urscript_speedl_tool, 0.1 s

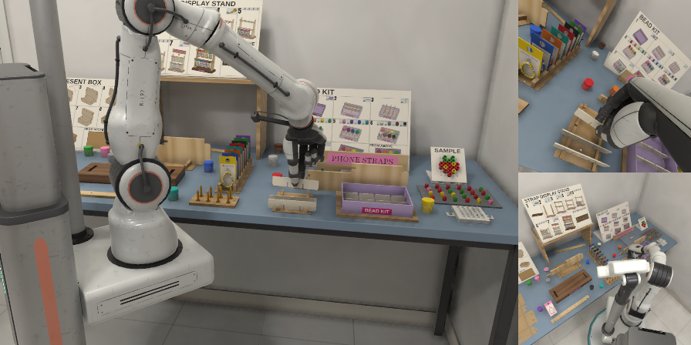R 112 463 1254, 1 100 1, 23 -1 97, 0, tips 21 56 176, 33 76 178, 8 76 177, -14 57 90, -30 56 81. Base. Camera 543, 0 34 94, 100 -1 0

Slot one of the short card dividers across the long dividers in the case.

speedl(in_tool([-0.115, 0.028, -0.062, -0.03, 0.03, 0.70]), a=5)
rq_move(255)
set_thumb([0.000, 0.000, 0.000])
set_index([-0.006, -0.011, -0.003])
set_middle([0.000, 0.000, 0.000])
set_ring([0.001, -0.001, -0.013])
set_little([0.000, 0.000, 0.000])
set_base([0.000, 0.000, 0.00])
